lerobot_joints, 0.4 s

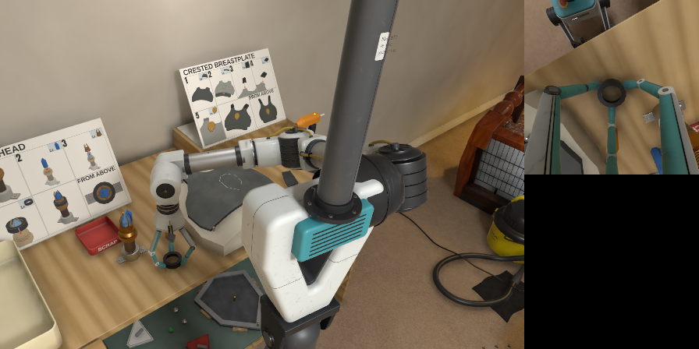R joints 66 10 -90 77 -112 81 -156, 469 100 813, 0 0 -100, 72 70 0, 51, tips 0 -32 199, 28 15 200, -27 16 199. Torso joints 440. Camera -388 365 1800, 67 -44 -60, -50 -86 7
{"j1.pos": 66.4, "j2.pos": 9.8, "j3.pos": -89.9, "j4.pos": 76.7, "j5.pos": -112.4, "j6.pos": 81.2, "j7.pos": -155.5, "grip.pos": 29, "thumb_x.pos": 0.0, "thumb_y.pos": -31.5, "thumb_z.pos": 198.9, "index_x.pos": 27.9, "index_y.pos": 15.4, "index_z.pos": 199.6, "middle_x.pos": -27.5, "middle_y.pos": 16.2, "middle_z.pos": 199.2, "t1.pos": 439.5}

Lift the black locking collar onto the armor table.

{"j1.pos": 66.4, "j2.pos": 9.9, "j3.pos": -89.9, "j4.pos": 76.7, "j5.pos": -112.5, "j6.pos": 81.0, "j7.pos": -155.5, "grip.pos": 36, "thumb_x.pos": 0.0, "thumb_y.pos": -37.8, "thumb_z.pos": 199.1, "index_x.pos": 34.3, "index_y.pos": 19.3, "index_z.pos": 199.6, "middle_x.pos": -32.8, "middle_y.pos": 19.2, "middle_z.pos": 199.2, "t1.pos": 439.5}
